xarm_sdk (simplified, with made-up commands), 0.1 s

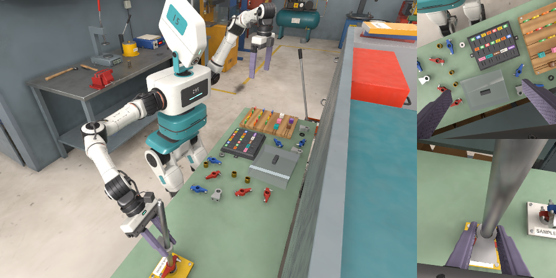R 554 -599 164, 57 14 -81, 24 -97 0, 35. L 403 178 500, 0 0 -100, 0 100 0, 128. Base. Camera 944 -861 917, -52 63 -58, 77 64 0
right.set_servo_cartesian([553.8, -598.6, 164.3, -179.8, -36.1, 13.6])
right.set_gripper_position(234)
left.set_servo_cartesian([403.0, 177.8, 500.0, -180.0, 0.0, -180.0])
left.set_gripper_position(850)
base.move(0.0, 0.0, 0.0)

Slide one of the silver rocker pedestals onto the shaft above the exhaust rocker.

right.set_servo_cartesian([553.4, -598.9, 116.8, -179.9, -36.1, 13.6])
right.set_gripper_position(2)
left.set_servo_cartesian([402.8, 177.9, 500.1, -180.0, 0.0, -180.0])
base.move(-0.2, 0.0, 0.0)
